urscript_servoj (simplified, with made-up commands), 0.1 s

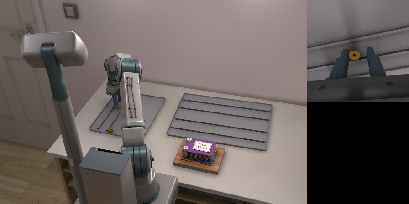R joints -20 57 18 67 -18 60 -41, 625 319 55, -1 -1 -100, -99 17 1, 30. Torso joints 499. Base. Camera -898 -452 1285, 75 28 -59, 31 -95 -6
servoj([-0.3511, 0.9934, 0.3164, 1.1614, -0.3120, 1.0455, -0.7131])
rq_move(185)
set_torso([0.499])
set_base([0.000, 0.000, 0.0000])

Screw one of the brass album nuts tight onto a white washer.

servoj([-0.3749, 1.0525, 0.3163, 1.0654, -0.3194, 1.0743, -0.7309])
rq_move(184)
set_base([0.000, 0.000, -0.0001])
